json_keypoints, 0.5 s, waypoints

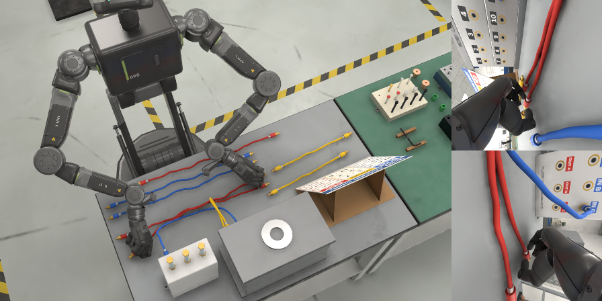R 572 -267 6, 27 -65 -71, 92 39 0, 12, tips 17 27 106, 17 66 107, 7 44 74, -10 41 66, -21 40 59. L 477 273 8, 0 71 -70, -99 -10 -10, 12, tips 17 -28 107, 17 -67 107, 6 -43 74, -10 -41 66, -21 -40 59. Base. Camera 1213 -183 1745, -45 19 -87, 41 91 -1
{"right": {"points": [538.8, -188.6, 90.2, 556.6, -273.3, 5.5, 586.5, -260.8, 5.5], "thumb": [17.1, 27.3, 106.2], "index": [17.4, 65.9, 107.4], "middle": [6.7, 43.6, 74.1], "ring": [-9.7, 40.5, 66.2], "little": [-21.5, 39.5, 59.1]}, "left": {"points": [477.5, 187.2, 91.7, 461.2, 271.1, 6.0, 493.2, 274.4, 9.2], "thumb": [17.5, -27.6, 106.8], "index": [17.3, -66.7, 107.5], "middle": [6.0, -43.2, 73.8], "ring": [-9.6, -40.6, 66.2], "little": [-21.0, -39.6, 59.1]}, "base": [0.0, 0.0, 0.000]}

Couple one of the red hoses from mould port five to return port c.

{"right": {"points": [538.7, -188.7, 84.2, 556.4, -273.4, -0.5, 586.6, -260.8, -0.5], "thumb": [17.0, 28.3, 106.1], "index": [16.7, 66.2, 107.3], "middle": [6.6, 43.6, 74.3], "ring": [-9.7, 40.6, 66.4], "little": [-21.1, 39.5, 58.4]}, "left": {"points": [475.8, 188.0, 85.7, 459.2, 271.9, 0.0, 491.5, 275.3, 3.2], "thumb": [16.7, -26.9, 106.3], "index": [17.0, -66.3, 107.4], "middle": [5.9, -43.4, 73.8], "ring": [-9.7, -40.6, 65.6], "little": [-20.7, -39.6, 59.2]}, "base": [-0.1, 0.1, 0.000]}
